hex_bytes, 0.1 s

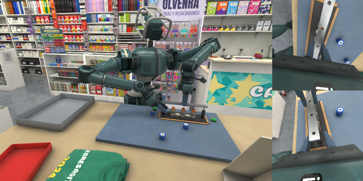R 176 394 740, 77 62 -17, -21 -1 -98, 42. L 275 341 720, 0 100 1, -21 1 -98, 22. Base. Camera 454, 0 35 94, 100 -1 0

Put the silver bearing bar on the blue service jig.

8008008008008008009DB8047987B9800800800FFF800800800
